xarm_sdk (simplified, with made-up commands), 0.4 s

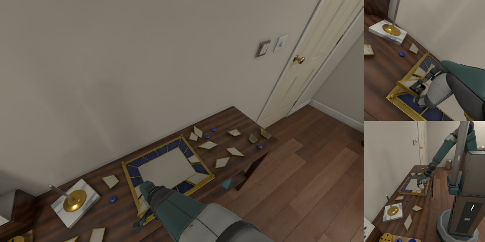R -28 463 874, -10 -5 -99, -1 100 -5, 27, tips 15 17 124, 16 73 125, 7 45 63. Base. Head 57 46. Camera -17 241 1514, 38 59 -72, 84 -54 0
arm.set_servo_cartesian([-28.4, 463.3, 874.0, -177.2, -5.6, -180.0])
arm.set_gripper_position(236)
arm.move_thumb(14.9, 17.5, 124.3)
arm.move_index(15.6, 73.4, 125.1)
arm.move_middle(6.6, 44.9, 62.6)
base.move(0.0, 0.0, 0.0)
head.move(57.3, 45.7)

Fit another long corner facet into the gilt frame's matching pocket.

arm.set_servo_cartesian([-12.9, 456.8, 861.2, -176.9, -5.2, -181.4])
arm.set_gripper_position(102)
arm.move_thumb(16.0, 27.7, 122.6)
arm.move_index(16.6, 62.7, 123.2)
base.move(0.1, 0.0, 0.0)
head.move(57.2, 45.7)
